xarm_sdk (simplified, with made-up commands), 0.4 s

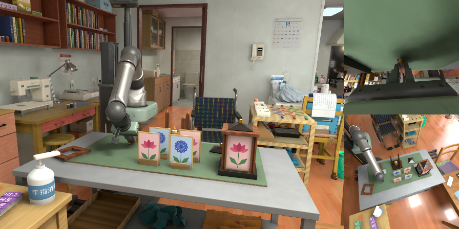R 209 -466 33, 0 70 -71, -100 -4 -4, 15. Base. Camera 660 -1552 395, -23 95 -20, 97 24 2
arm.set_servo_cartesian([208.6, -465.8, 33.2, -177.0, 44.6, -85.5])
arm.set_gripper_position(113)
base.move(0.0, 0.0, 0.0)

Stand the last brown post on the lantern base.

arm.set_servo_cartesian([214.1, -468.1, 63.3, -168.0, 34.6, -71.1])
arm.set_gripper_position(0)
base.move(0.1, 0.0, 0.0)
